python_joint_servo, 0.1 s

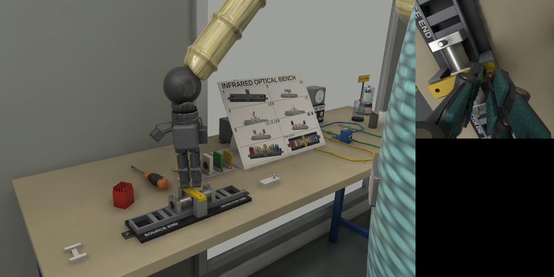R joints 134 43 15 121 104 44 25, 586 -347 80, -6 -3 -100, 42 -91 1, 16. Torso joints 777. Camera 213 299 433, 43 -85 -32, -89 -45 0
arm.servo_j([2.339, 0.745, 0.257, 2.117, 1.820, 0.776, 0.443])
arm.gripper.move(0.016)
torso.move(0.777)

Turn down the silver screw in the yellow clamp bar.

arm.servo_j([2.329, 0.772, 0.283, 2.117, 1.758, 0.815, 0.022])
